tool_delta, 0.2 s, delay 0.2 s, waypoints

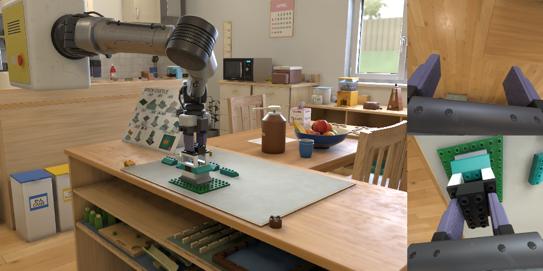R -29 280 1219, 0 100 1, 75 -1 67, 38. L -548 80 1933, 0 100 0, 62 0 -78, 94. Base. Camera 413, 0 20 98, 100 1 0

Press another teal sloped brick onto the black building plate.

R500500490501500499503 L500500500 B500500500
